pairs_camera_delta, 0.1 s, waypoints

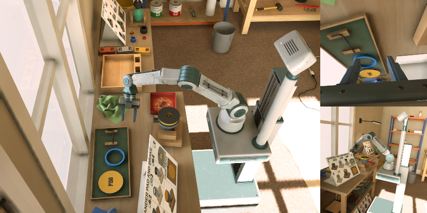R -176 71 1757, -9 94 32, 99 10 -3, 54. Base. Camera 1530, 2 -64 -77

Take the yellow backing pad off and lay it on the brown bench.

position x=+73 y=-31 z=-24 rotation rx=-2.3 ry=+4.7 rz=+6.3 | base forward=+0 left=+0 turn_left=+0.0
